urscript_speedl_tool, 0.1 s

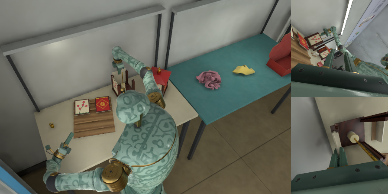R -175 1267 1318, 0 100 -1, 48 -1 -88, 3. L -427 1251 731, 45 -38 81, 35 -76 -55, 30. Base. Camera 1445, 2 77 64, 100 -3 0

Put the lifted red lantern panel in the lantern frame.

speedl(in_tool([0.002, -0.001, 0.080, 0.00, 0.00, 0.00]), a=5) # right
rq_move(255) # right
speedl(in_tool([0.000, 0.000, 0.000, 0.00, 0.00, 0.00]), a=5) # left
rq_move(186) # left
set_base([0.000, 0.000, 0.00])
